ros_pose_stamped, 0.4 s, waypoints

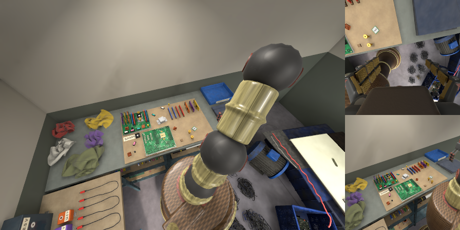R 175 -479 289, -1 0 -100, -50 -86 0, 132. Base. Camera 30 140 1044, 46 -37 -81, -63 -78 0
pose: {position: {x: 0.1746, y: -0.4788, z: 0.2894}, orientation: {x: 0.965, y: -0.261, z: -0.003, w: 0.000}}
gripper: {position: 0.1320}
base: {forward: 0.0000, left: 0.0000, turn_left: 0.000}

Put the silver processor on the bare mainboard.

pose: {position: {x: 0.2206, y: -0.4580, z: 0.2607}, orientation: {x: 0.861, y: -0.508, z: 0.001, w: -0.001}}
base: {forward: -0.0001, left: 0.0000, turn_left: 0.000}
